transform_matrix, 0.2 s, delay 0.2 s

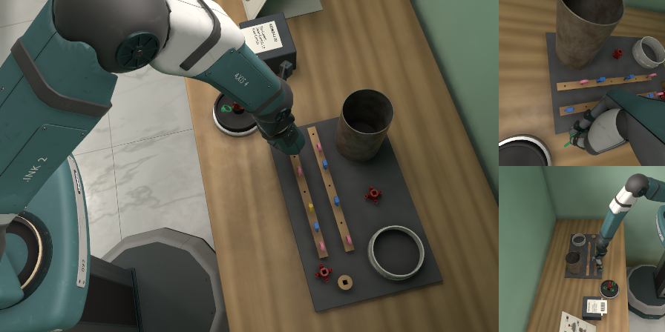R 485 210 74, -33 48 -81, 55 -60 -58, 0, tips 15 41 124, 24 49 125, 6 53 125. Base. Camera 418 -187 945, 1 36 -93, 97 -22 -8
matrix: 0.763 0.554 -0.334 0.485 0.643 -0.595 0.482 0.210 0.069 -0.582 -0.810 0.074; gripper: 0.000; thumb: 0.015 0.041 0.124; index: 0.024 0.049 0.125; middle: 0.006 0.053 0.125
base: 0.000 0.000 0.000

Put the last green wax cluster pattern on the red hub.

matrix: 0.876 0.359 -0.322 0.463 0.480 -0.714 0.510 0.266 -0.047 -0.601 -0.798 0.079; gripper: 0.001; thumb: 0.017 0.047 0.122; index: 0.024 0.049 0.124; middle: 0.006 0.051 0.124
base: 0.000 0.000 0.001
